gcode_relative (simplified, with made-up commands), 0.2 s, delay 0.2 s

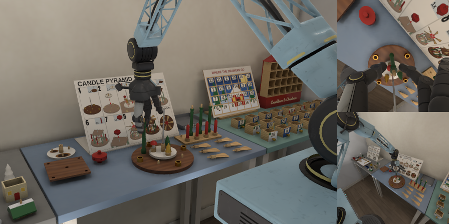R 752 54 136, 4 -5 -100, 65 -75 6, 31, tips 0 -28 176, 30 122 160, 0 26 178, -30 122 159. Camera -199 604 534, 78 -54 -30, -56 -83 3

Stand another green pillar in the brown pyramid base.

G91 G1 X8.4 Y-37.6 Z18.1 A0.0 B-0.2 C0.4 S31.1
